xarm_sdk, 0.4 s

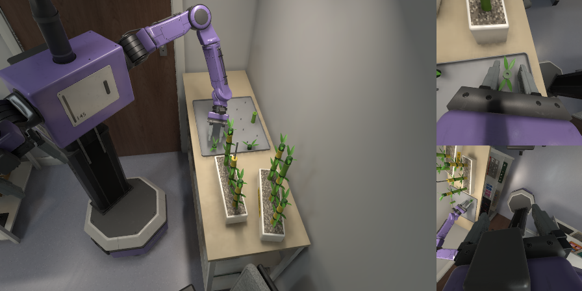R 401 -292 526, 14 26 -96, -17 -94 -28, 94. L 411 349 60, 32 -63 -71, -89 -46 0, 40. Base. Camera 856 -340 1014, -33 54 -77, 81 59 6
right.set_servo_cartesian([401.3, -291.9, 526.1, -163.5, -5.0, -11.7])
right.set_gripper_position(850)
left.set_servo_cartesian([411.4, 348.9, 59.6, 179.6, -44.8, -62.4])
left.set_gripper_position(361)
base.move(0.0, 0.0, 0.0)

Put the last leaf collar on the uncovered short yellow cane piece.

right.set_servo_cartesian([401.4, -292.0, 526.1, -163.5, -5.0, -11.7])
left.set_servo_cartesian([411.3, 348.8, 31.0, 180.1, -45.2, -62.8])
base.move(0.2, 0.0, 0.0)
